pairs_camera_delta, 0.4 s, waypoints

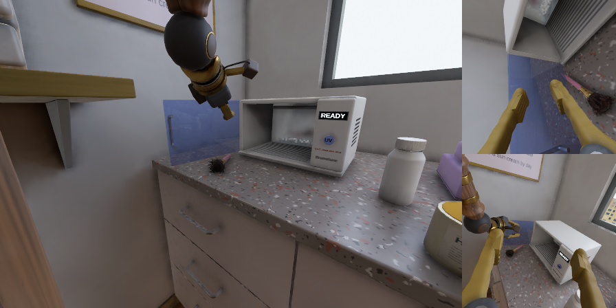R 162 -193 120, -26 -20 94, 96 -4 26, 100. L -18 -125 450, 19 17 97, 44 87 -24, 34. Camera 190, -1 -96 -28

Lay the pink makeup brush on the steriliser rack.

R: position x=+0 y=+0 z=+0 rotation rx=+0.1 ry=+0.0 rz=+0.0 | L: position x=-6 y=+90 z=+29 rotation rx=-15.2 ry=-17.2 rz=-32.9
